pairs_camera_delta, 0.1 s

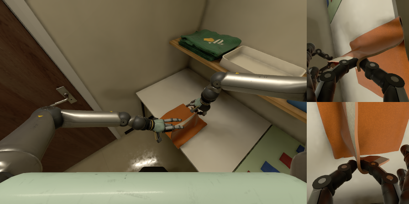R 307 68 736, 8 49 87, -59 -68 44, 0, tips 0 -9 145, 23 78 145, 0 8 147, -23 78 145. L 117 170 666, 85 26 46, -52 57 63, 0, tips 0 11 145, 23 -78 145, 0 -5 147, -23 -78 145. Base. Head 0 53. Camera 1544, 0 -60 -80

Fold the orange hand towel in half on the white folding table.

R: position x=-10 y=-3 z=+22 rotation rx=-2.1 ry=+1.2 rz=-0.9 thumb thumb_x=+0 thumb_y=+34 thumb_z=-22 index index_x=+0 index_y=+0 index_z=+0 middle middle_x=+0 middle_y=-48 middle_z=-39 ring ring_x=+0 ring_y=+0 ring_z=+0 | L: position x=-11 y=-1 z=+23 rotation rx=+0.1 ry=-0.3 rz=-1.1 thumb thumb_x=+0 thumb_y=-34 thumb_z=-22 index index_x=+0 index_y=-1 index_z=+0 middle middle_x=+0 middle_y=+47 middle_z=-40 ring ring_x=+0 ring_y=-1 ring_z=+0 | base forward=+0 left=+0 turn_left=+0.0 | head pan=-0.1 tilt=+0.0
